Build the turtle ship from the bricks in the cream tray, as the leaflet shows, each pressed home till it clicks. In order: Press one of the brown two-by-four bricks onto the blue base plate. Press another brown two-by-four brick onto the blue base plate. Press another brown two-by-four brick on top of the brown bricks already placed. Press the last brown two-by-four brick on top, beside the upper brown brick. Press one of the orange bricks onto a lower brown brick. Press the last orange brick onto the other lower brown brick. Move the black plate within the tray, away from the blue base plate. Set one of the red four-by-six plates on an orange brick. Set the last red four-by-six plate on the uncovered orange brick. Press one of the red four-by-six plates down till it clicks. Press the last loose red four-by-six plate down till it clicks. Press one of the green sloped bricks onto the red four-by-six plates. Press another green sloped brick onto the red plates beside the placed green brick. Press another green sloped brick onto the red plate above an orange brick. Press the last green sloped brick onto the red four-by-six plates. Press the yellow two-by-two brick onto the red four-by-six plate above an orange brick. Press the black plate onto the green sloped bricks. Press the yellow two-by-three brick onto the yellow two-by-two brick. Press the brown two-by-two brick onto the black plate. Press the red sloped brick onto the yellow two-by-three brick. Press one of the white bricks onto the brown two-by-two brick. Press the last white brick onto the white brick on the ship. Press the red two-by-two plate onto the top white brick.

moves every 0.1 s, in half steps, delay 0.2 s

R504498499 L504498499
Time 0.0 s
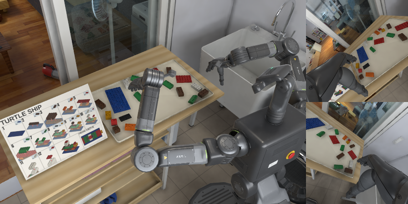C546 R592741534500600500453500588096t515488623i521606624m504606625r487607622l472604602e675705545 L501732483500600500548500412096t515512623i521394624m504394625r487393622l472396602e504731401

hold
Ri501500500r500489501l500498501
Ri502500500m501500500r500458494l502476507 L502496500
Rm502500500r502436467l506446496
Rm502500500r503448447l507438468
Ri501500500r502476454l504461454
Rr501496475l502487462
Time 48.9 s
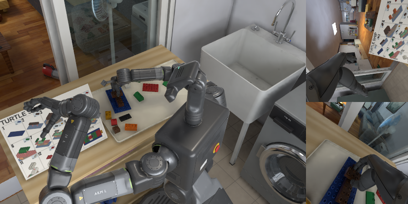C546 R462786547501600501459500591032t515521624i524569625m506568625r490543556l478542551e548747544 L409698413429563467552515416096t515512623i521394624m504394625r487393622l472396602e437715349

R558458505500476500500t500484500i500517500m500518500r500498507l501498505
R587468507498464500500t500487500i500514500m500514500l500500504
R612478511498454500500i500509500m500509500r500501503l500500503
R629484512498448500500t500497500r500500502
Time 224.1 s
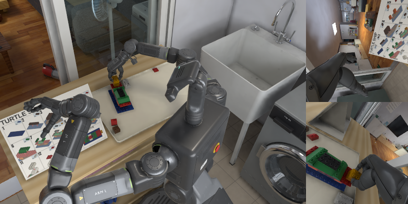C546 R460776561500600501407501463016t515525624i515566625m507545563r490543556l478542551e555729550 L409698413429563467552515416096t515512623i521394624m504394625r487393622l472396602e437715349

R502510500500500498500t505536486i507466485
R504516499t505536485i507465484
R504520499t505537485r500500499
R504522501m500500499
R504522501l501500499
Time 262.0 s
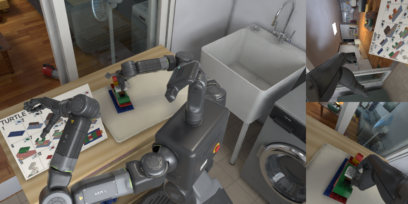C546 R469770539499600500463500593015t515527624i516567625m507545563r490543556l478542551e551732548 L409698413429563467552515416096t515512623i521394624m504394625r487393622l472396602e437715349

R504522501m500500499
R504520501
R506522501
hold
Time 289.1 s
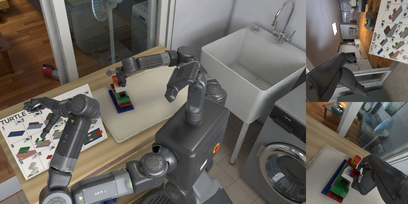C546 R470764540500600501458499591008t518530607i518562608m507545563r490543556l478542551e552725549 L409698413429563467552515416096t515512623i521394624m504394625r487393622l472396602e436715349

Rt499508496i501491495
Rt499509496i501490495
R502504500t500510495
R504508499t500510495
R504514501
R504520501
R504520501
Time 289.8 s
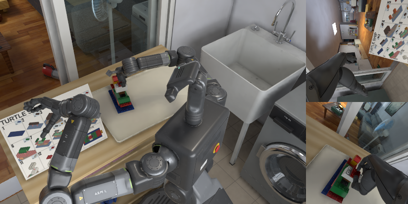C546 R470765540500600501458499591008t518531607i518562608m507545563r490543556l478542551e553725549 L409698413429563467552515416096t515512623i521394624m504394625r487393622l472396602e437715349

R504520501
R504520501
R504520501
hold
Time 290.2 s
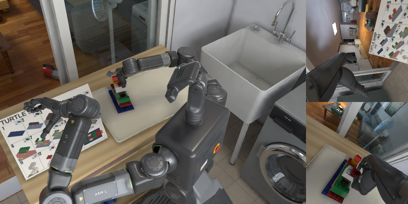C546 R470765539499600501458498591008t518531606i518562607m507545563r490543556l478542551e553726549 L410697412429563467552515416096t515512623i521394624m504394625r487393622l472396602e437715349

hold
R504516501
R504510501
R502506502
R502502502
hold
R502500502
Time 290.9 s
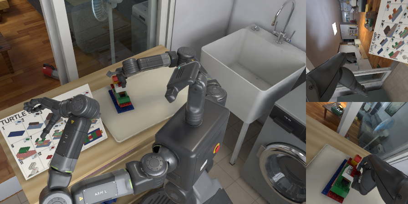C546 R470765539500600501458499591008t518531606i518562607m507545563r490543556l478542551e553726549 L409698413429563467552515416096t515512623i521394624m504394625r487393622l472396602e436715349

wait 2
R502498502t500505498i501495498
R504496501t500500499i500500499
R504494501t500499500i500501500
R502492500t500498500i500502500
R502484500t500497500i500503500
R502476500t499496500i499505500m500500502r500499502l500499501
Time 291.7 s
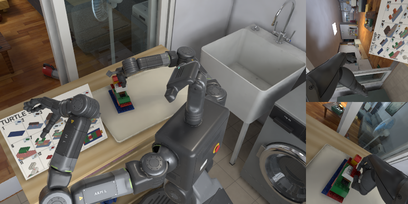C546 R470765540500600501458499591009t518530606i518563608m507545563r490543556l478542551e553725549 L409698413429563467552515416096t515512623i521394624m504394625r487393622l472396602e436715349

R502460500m500499506r500497503
R502448500m500498507r500498506l501498505
R502450500i500501500m500499507r500499504l500499503
R504462499498500500500m500500506r500500503l501498506
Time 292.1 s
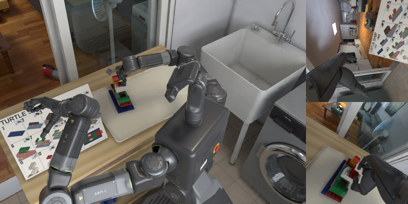C546 R470760540500600501458499591015t517526606i517568608m507544566r490541558l478541552e552723549 L409698413429563467552515416096t515512623i521394624m504394625r487393622l472396602e436715349

R504478499r500500502
Rr500500502l501499504
Rm500500501r500500502
Rr500500502
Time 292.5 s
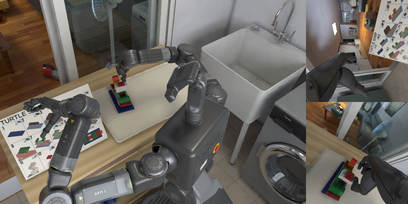C546 R470753540500600500458500591015t517526606i517568608m507543573r490540563l479539558e552721549 L409698413429563467552515416096t515512623i521394624m504394625r487393622l472396602e436715349

Rr500500502l500500501
Rr500500502
R502496500t500497500i500503500
R508488498t499492501i499508500
R517476495t498487505i498513505
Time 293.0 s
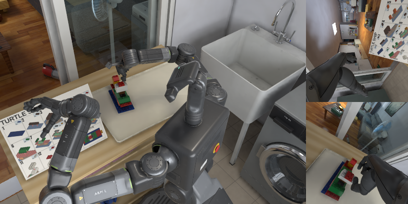C546 R470753540500600500458500591016t517525606i517569608m507543574r490540566l479539560e552721549 L409698413429563467552515416096t515512623i521394624m504394625r487393622l472396602e436715349

R541468490t498485512i498516513
R566464483t499485515i499515516e547470511
R594470480t501489512e576458516
R611478474i500504505e594452514
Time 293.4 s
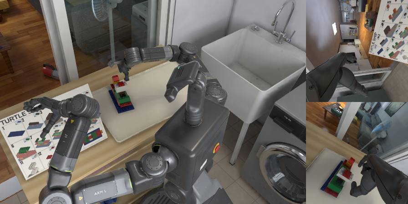C546 R476749538500600500458500591042t515509618i515587621m507543574r490540566l479539560e556718550 L409698413429563467552515416096t515512623i521394624m504394625r487393622l472396602e437715349

R607490475i500501501e587470509
R590498478t500499501e570488505
R557506487
R531508492t499499500
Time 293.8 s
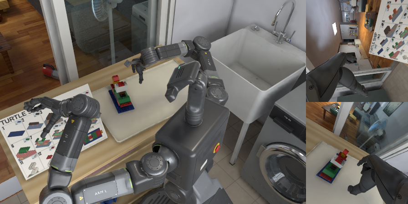C546 R496746534499600500458499591050t516503624i515591625m507543574r490540566l479539560e572712553 L410698413429563467552515416096t515512623i521394624m504394625r487393622l472396602e436715349

hold
R504502499
hold
hold
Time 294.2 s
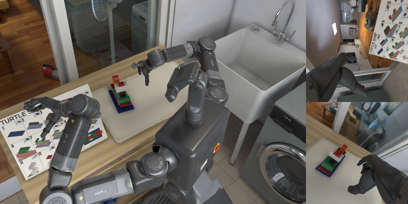C546 R500747533500600500458500591051t515502624i515592625m507543574r490540566l479539560e576713553 L409698413429563467552515416096t515512623i521394624m504394625r487393622l472396602e437715349

hold
hold
hold
R500500500
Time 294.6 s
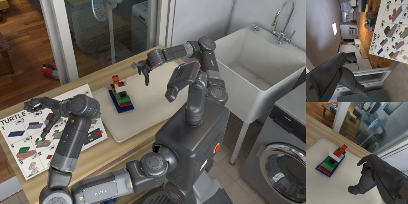C546 R500747533500600500458500591051t515502624i515592625m507543574r490540566l479539560e576712553 L409698413429563467552515416096t515512623i521394624m504394625r487393622l472396602e437715349

hold
hold
hold
hold
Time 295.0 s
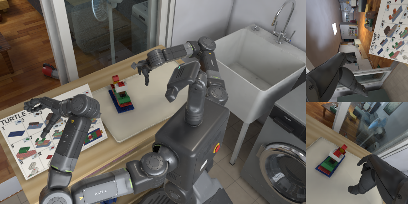C546 R499747533500600500458500591051t515502624i515592625m507543574r490540566l479539560e575713553 L409698413429563467552515416096t515512623i521394624m504394625r487393622l472396602e437715349

done
